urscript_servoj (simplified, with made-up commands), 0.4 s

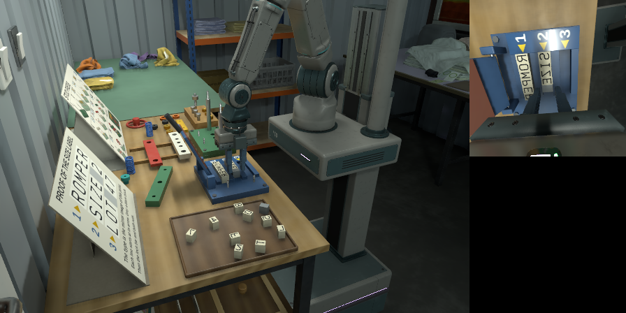R joints -33 24 -15 133 15 25 98, 403 121 56, 0 0 -100, -100 5 0, 29. Torso joints 479. Base. Camera 760 982 569, -34 -82 -46, -92 39 -1
servoj([-0.5728, 0.4206, -0.2670, 2.3133, 0.2682, 0.4318, 1.7037])
rq_move(188)
set_torso([0.479])
set_base([0.000, 0.000, 0.0000])

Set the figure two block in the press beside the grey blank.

servoj([-0.7562, 0.4404, -0.2926, 2.1776, 0.2413, 0.5509, 1.9018])
